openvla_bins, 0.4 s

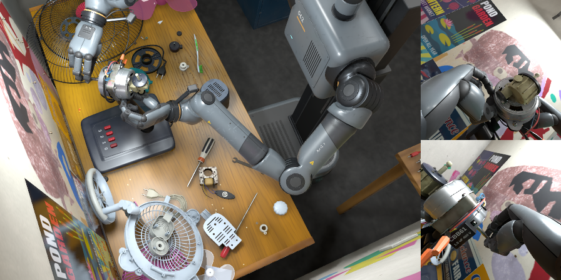R -333 -174 1121, -25 75 61, -18 59 -79, 2, tips 17 37 123, 24 56 124, 6 56 124, -14 43 56. L -240 -110 1132, -86 -49 -16, 31 -75 58, 0, tips 17 -35 108, 25 -55 109, 6 -44 75, -13 -40 67. Base. Camera 1384, 4 -38 -93

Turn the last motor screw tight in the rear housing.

128 128 128 128 128 128 0 127 128 129 128 128 128 128 128 128 128 128 128 127 128 128 108 127 128 1 129 127 127 128 130 127 128 128 128 128 128 127 128 128 128
